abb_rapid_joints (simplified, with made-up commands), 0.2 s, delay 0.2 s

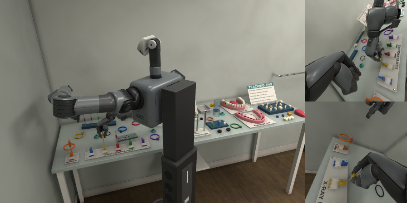R joints 34 13 -71 109 11 -76 59, 398 174 958, -9 10 -99, 84 54 -2, 0, tips 16 37 123, 24 56 125, 6 45 63, -14 43 56. L joints 27 102 -29 120 127 -55 -49, 468 300 1107, -1 1 -100, -35 94 1, 0, tips 24 -43 81, 23 -47 124, 6 -44 75, -13 -40 67. Torso joints 768. Base. Camera -753 868 1754, 64 -66 -40, -73 -68 -4
T_ROB_R: MoveAbsJ [33.9,13.3,-71.4,108.7,10.6,-75.8,58.5], v10, fine, tool0;
T_ROB_R: g_MoveTo 0.0;
T_ROB_R: Set_thumb [15.5,36.6,123.3];
T_ROB_R: Set_index [24.3,55.9,125.2];
T_ROB_R: Set_middle [5.6,44.7,63.2];
T_ROB_R: Set_ring [-13.5,42.6,56.0];
T_ROB_L: MoveAbsJ [27.3,102.3,-29.4,120.0,127.2,-54.7,-49.1], v10, fine, tool0;
T_ROB_L: g_MoveTo 0.0;
T_ROB_L: Set_thumb [23.6,-43.5,80.6];
T_ROB_L: Set_index [23.5,-47.2,123.8];
T_ROB_L: Set_middle [5.6,-43.9,74.9];
T_ROB_L: Set_ring [-13.1,-40.1,66.9];
Set_torso [767.7];
Set_base [0.0,0.0,0.0];

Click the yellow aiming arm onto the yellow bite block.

T_ROB_R: MoveAbsJ [33.7,13.6,-71.6,107.9,11.1,-73.8,57.7], v20, fine, tool0;
T_ROB_R: Set_thumb [22.3,60.2,113.6];
T_ROB_R: Set_index [22.3,29.8,112.0];
T_ROB_R: Set_middle [5.6,44.8,63.3];
T_ROB_R: Set_ring [-13.3,41.8,56.6];
T_ROB_L: Set_thumb [23.7,-44.3,80.1];
T_ROB_L: Set_index [23.5,-48.3,123.8];
T_ROB_L: Set_middle [5.6,-44.1,74.9];
T_ROB_L: Set_ring [-13.0,-39.8,67.2];
